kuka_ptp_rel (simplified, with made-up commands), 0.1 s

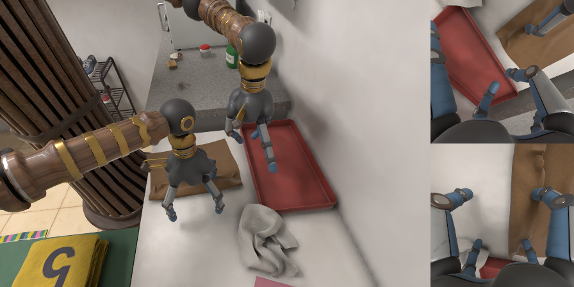R joints 44 64 -104 100 55 -86 -12, 644 -190 861, 6 -12 -99, 29 95 -10, 166, tips 0 -92 179, 93 0 179, 0 93 179, -92 0 179. L joints 16 65 -78 74 62 -93 95, 761 -1 964, 0 0 -100, -76 -64 0, 26, tips 0 23 179, 146 0 158, 0 -23 179, -146 0 158. Torso joints 451. Base. Camera 834 -444 1419, -26 62 -74, 94 33 -5

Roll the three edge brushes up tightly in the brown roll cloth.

R: PTP_REL {A1 -0.13, A2 -0.10, A3 0.01, A4 0.10, A5 -0.09, A6 -0.11, A7 0.22}
R: GRIP(165.0)
L: GRIP(25.9)
